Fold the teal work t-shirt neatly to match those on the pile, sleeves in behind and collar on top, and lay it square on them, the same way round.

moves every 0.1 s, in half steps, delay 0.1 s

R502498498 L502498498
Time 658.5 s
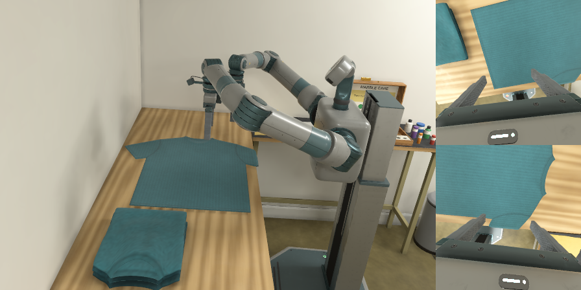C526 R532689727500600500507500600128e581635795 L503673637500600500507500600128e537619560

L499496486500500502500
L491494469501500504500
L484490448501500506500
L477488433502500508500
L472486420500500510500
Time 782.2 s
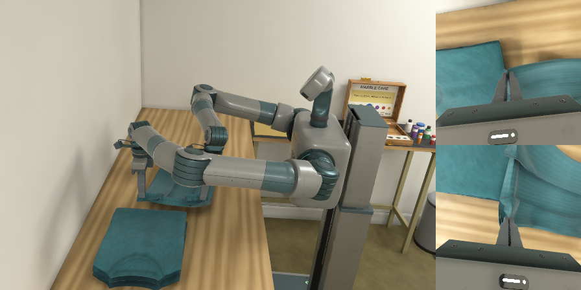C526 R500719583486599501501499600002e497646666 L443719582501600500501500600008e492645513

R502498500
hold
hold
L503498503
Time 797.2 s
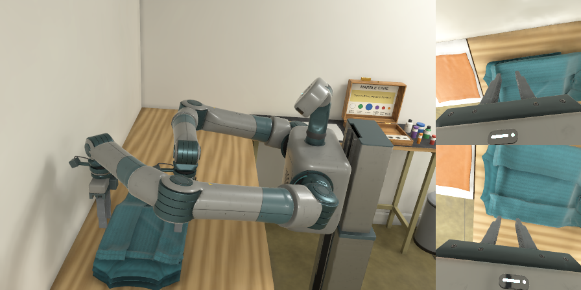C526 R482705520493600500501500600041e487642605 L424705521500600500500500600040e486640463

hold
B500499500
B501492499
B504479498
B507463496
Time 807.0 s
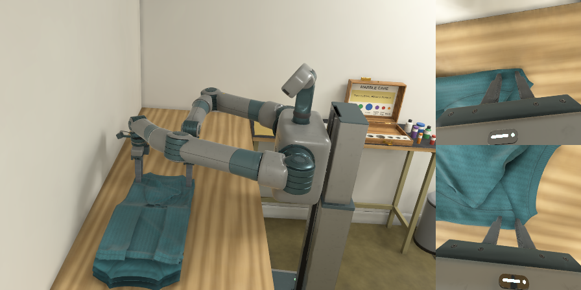C526 R484743649500600500501500600034e505670730 L428743653499600500500500600034e478665583

R501506494 L502504491
R501504494502500500495 L502504489500500498494
R502504491 L502506489
R502506491502500500494 L502506489500500498495
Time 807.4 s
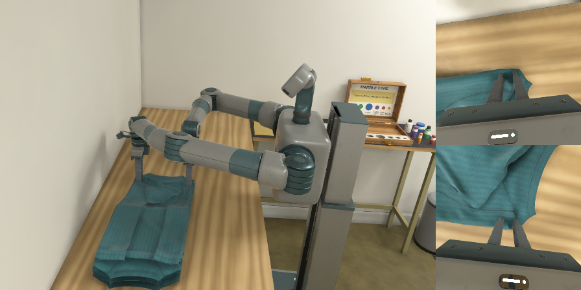C526 R484743648500600500501500600025e505670730 L428743652499600500500500600024e477665583

R502506491 L502504489
R502504491500500500494 L502504489500500500494
R502504491 L502506489
R500506492500500500492 L502506489500500500492
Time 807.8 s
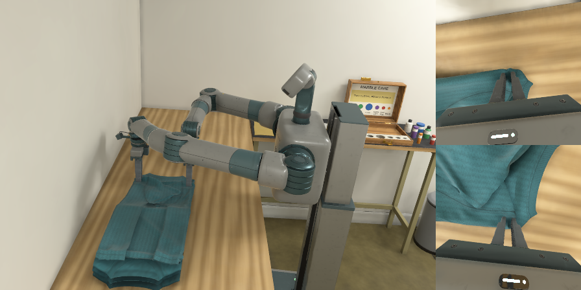C526 R484743647500600500501500600015e504670729 L428743651500600500500500600015e477665582

R502506491500500500493 L502504489500500500492
R500506492 L502504489
R502506491 L502506489
R502506489 L501506487
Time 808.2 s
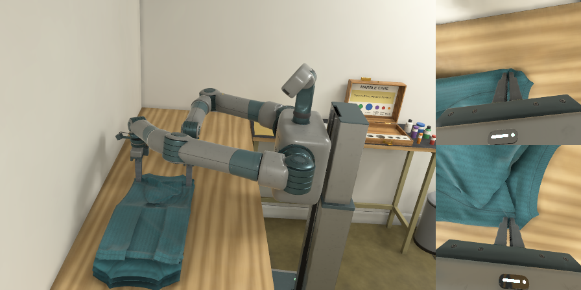C526 R484743647500600500501500600007e504670728 L428743651499600501500499600007e476664580

R502504489 L501506487
hold
R501506494 L502504491
L503506493
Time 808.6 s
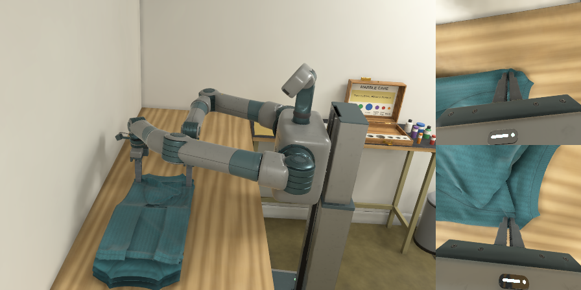C526 R484743645500600500501500600007e503670727 L428743649499600501500499600007e476664579

hold
R501504496
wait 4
R501496487500500502500 L503496485
R501486479 L503486475
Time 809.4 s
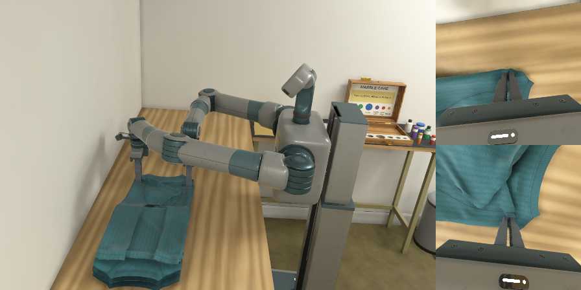C526 R484743645500600500501500600007e503670727 L428743649499600501500499600007e476664578

R501474467 L502474463
R501464461503500503495 L501464457502500500500
R503456456 L502454454504500499500
R504452452503500503500 L501450451506500501495
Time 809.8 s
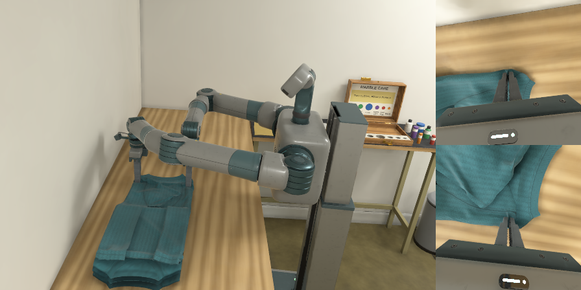C526 R484740641499600501500499600006e500668724 L428740645500600501500499600005e474662573

R503448448503500503500 L500446447
R500444445505500505500 L499444441507500503500
R501440440 L498438437
R500434434505500505500 L499434433507500503500
